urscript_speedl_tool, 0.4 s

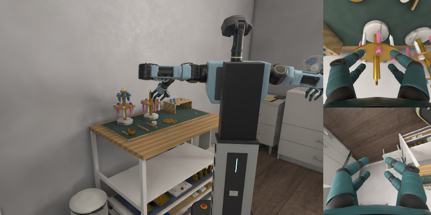R 1072 390 1585, -15 91 39, -93 0 -36, 34, tips 18 -25 131, 19 25 131, -19 25 131, -19 -25 131. L -39 419 1699, -41 79 46, -76 -2 -65, 54, tips 18 35 131, 19 -35 131, -19 -35 131, -19 35 131. Base. Camera 606, 0 28 96, 100 0 0

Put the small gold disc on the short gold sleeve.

speedl(in_tool([0.000, 0.000, 0.000, 0.00, 0.00, 0.00]), a=5) # right
rq_move(179) # right
set_thumb([0.000, 0.000, 0.000]) # right
set_index([0.000, 0.000, 0.000]) # right
set_middle([0.000, 0.000, 0.000]) # right
set_ring([0.000, 0.000, 0.000]) # right
speedl(in_tool([0.206, -0.080, 0.081, 0.02, 1.39, 0.04]), a=5) # left
rq_move(132) # left
set_thumb([0.000, 0.000, 0.000]) # left
set_index([0.000, 0.000, 0.000]) # left
set_middle([0.000, 0.000, 0.000]) # left
set_ring([0.000, 0.000, 0.000]) # left
set_base([0.000, 0.000, 0.000])
